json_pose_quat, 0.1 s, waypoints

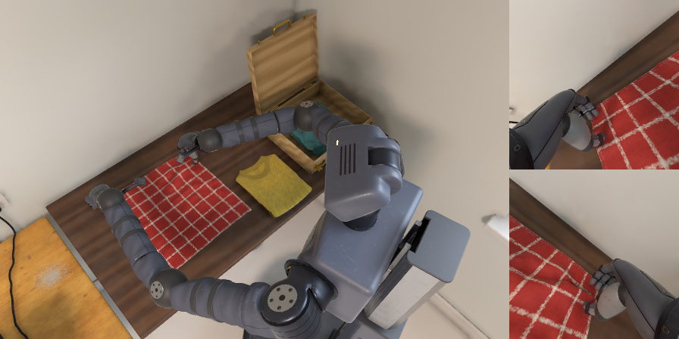R 656 -160 16, 3 -1 -100, 96 -27 3, 32, tips 15 20 125, 21 69 125, 4 66 126, -12 69 121, -27 70 109. L 747 136 16, 3 -1 -100, -96 27 -3, 33, tips 15 -19 124, 21 -68 125, 4 -68 125, -12 -66 122, -28 -71 109. Base. Camera 14 508 1266, 28 -49 -82, -84 -54 4
{"right": {"position": [0.656, -0.160, 0.016], "rotation": [0.011, 0.796, 0.605, 0.010], "gripper": 0.032, "thumb": [0.015, 0.020, 0.125], "index": [0.021, 0.069, 0.125], "middle": [0.004, 0.066, 0.126], "ring": [-0.012, 0.069, 0.121], "little": [-0.027, 0.070, 0.109]}, "left": {"position": [0.747, 0.136, 0.016], "rotation": [0.010, -0.605, 0.796, -0.012], "gripper": 0.033, "thumb": [0.015, -0.019, 0.124], "index": [0.021, -0.068, 0.125], "middle": [0.004, -0.068, 0.125], "ring": [-0.012, -0.066, 0.122], "little": [-0.028, -0.071, 0.109]}, "base": [0.000, 0.000, 0.000]}

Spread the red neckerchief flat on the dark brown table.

{"right": {"position": [0.661, -0.162, 0.011], "rotation": [0.021, 0.797, 0.603, 0.015], "gripper": 0.019, "thumb": [0.015, 0.028, 0.125], "index": [0.021, 0.062, 0.126], "middle": [0.004, 0.058, 0.126], "ring": [-0.012, 0.064, 0.121], "little": [-0.027, 0.064, 0.109]}, "left": {"position": [0.752, 0.135, 0.011], "rotation": [0.014, -0.605, 0.796, -0.019], "gripper": 0.022, "thumb": [0.015, -0.026, 0.124], "index": [0.021, -0.061, 0.125], "middle": [0.004, -0.061, 0.125], "ring": [-0.012, -0.058, 0.122], "little": [-0.028, -0.064, 0.109]}}
